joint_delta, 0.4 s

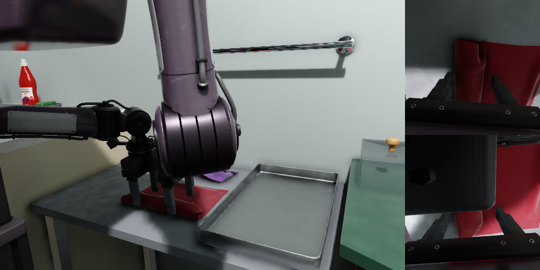R joints -6 9 -35 95 -8 -81 -45, 355 -50 750, 7 0 -100, 100 -2 7, 82. L joints -8 9 -33 96 -4 -81 -54, 354 61 748, 7 0 -100, 100 -3 7, 70. Torso joints 811. Base. Camera -257 -432 1104, 86 44 -25, 44 -90 -4

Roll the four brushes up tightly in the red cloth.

R508569416519553564544476 L500566425517548570542488 B500500500
